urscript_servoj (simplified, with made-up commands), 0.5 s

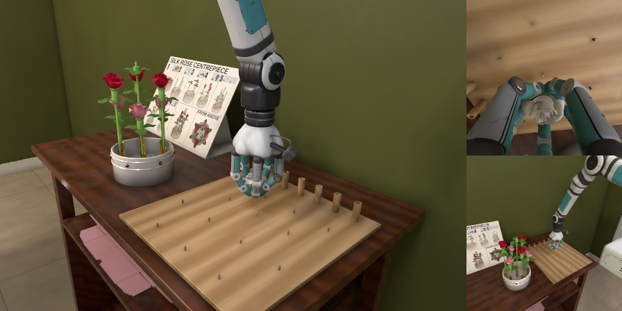R joints 1 64 88 0 27 -118, 623 -13 74, 1 0 -100, -45 89 0, 8, tips 0 -12 145, 11 -4 145, 8 10 145, -7 10 145, -11 -4 145. Torso joints 839. Base. Camera 135 -471 418, 63 69 -37, 75 -66 3
servoj([0.0233, 1.1180, 1.5348, 0.0004, 0.4799, -2.0614])
rq_move(242)
set_thumb([0.000, -0.012, 0.145])
set_index([0.011, -0.004, 0.145])
set_middle([0.008, 0.010, 0.145])
set_ring([-0.007, 0.010, 0.145])
set_little([-0.011, -0.004, 0.145])
set_torso([0.839])
set_base([0.000, 0.000, 0.0000])

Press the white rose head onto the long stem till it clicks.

servoj([-0.1396, 0.8324, 1.7166, -0.0025, 0.5874, -1.7729])
rq_move(207)
set_thumb([0.000, 0.015, 0.123])
set_index([-0.026, 0.009, 0.109])
set_middle([-0.016, -0.021, 0.110])
set_ring([0.016, -0.022, 0.110])
set_little([0.025, 0.008, 0.111])
set_base([0.000, 0.000, -0.0002])
